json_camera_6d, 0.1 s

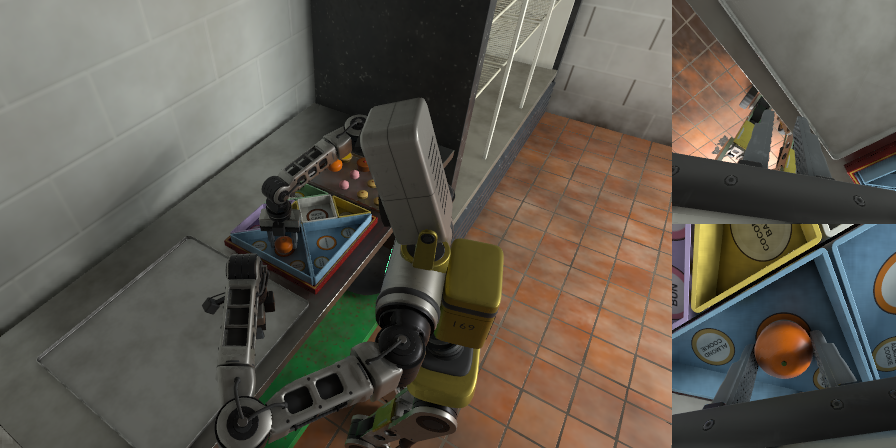R -155 58 1357, 2 71 70, 100 3 -5, 54. L -175 237 1042, 2 71 70, -14 -70 70, 22. Base. Camera 1031, -1 -71 -70
{"right": {"position": [-0.155, 0.058, 1.357], "rotation": [0.062, -0.704, 0.708, 0.998, 0.033, -0.055], "gripper": 0.054}, "left": {"position": [-0.175, 0.237, 1.042], "rotation": [-0.989, 0.115, -0.090, -0.145, -0.696, 0.704], "gripper": 0.022}, "base": [0.000, 0.000, 0.000]}

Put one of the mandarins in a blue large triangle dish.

{"right": {"position": [-0.155, 0.058, 1.357], "rotation": [0.062, -0.704, 0.708, 0.998, 0.033, -0.055], "gripper": 0.061}, "left": {"position": [-0.175, 0.237, 1.042], "rotation": [-0.989, 0.115, -0.090, -0.145, -0.696, 0.704], "gripper": 0.022}, "base": [0.000, 0.000, 0.000]}
